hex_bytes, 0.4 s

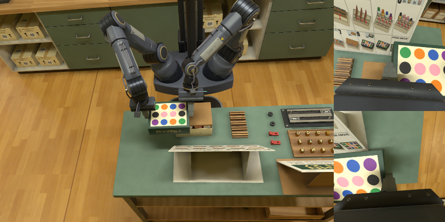R -203 1057 684, 2 100 -1, -100 2 2, 0. L 8 1054 682, -3 87 -50, -100 -2 2, 0. Base. Camera 1255, -8 83 55, 99 10 0

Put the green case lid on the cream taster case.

64140F843800800800FF666541D71E8037FC7EAFFF800800800
